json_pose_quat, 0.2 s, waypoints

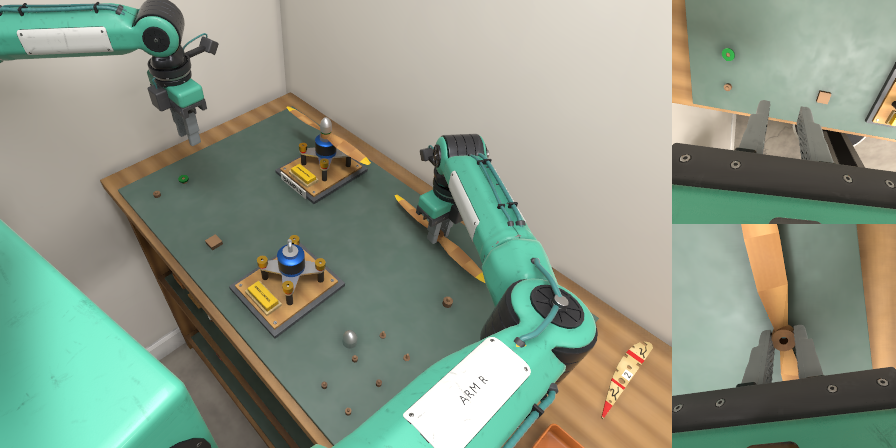R 744 -99 45, 0 0 -100, 94 -34 0, 21. L 521 358 216, 0 0 -100, -15 -99 0, 29. Base. Camera 109 -305 769, 54 40 -74, 61 -79 1
{"right": {"position": [0.744, -0.099, 0.045], "rotation": [0.000, 0.818, 0.575, -0.001], "gripper": 0.021}, "left": {"position": [0.521, 0.358, 0.216], "rotation": [0.000, -0.997, 0.078, 0.000], "gripper": 0.029}, "base": [0.000, 0.000, 0.000]}

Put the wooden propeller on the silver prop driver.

{"right": {"position": [0.709, -0.077, 0.070], "rotation": [0.000, 0.875, 0.484, -0.002], "gripper": 0.000}, "left": {"position": [0.520, 0.358, 0.216], "rotation": [0.001, -0.997, 0.078, -0.001]}}
